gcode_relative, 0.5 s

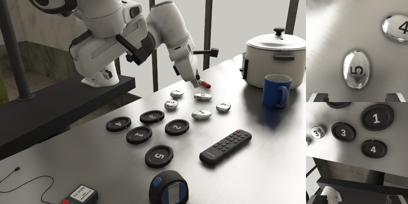R 627 -177 206, -12 38 -92, -24 -91 -34, 64. L 700 145 73, 39 15 -91, 35 -94 0, 62. Camera 1041 -657 387, -50 76 -42, 84 53 -4

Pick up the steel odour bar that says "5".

T1 G91 G1 X-0.5 Y-0.1 Z0.3 A-0.1 B0.0 C-0.1 S64.0
T2 G91 G1 X2.6 Y1.9 Z-18.1
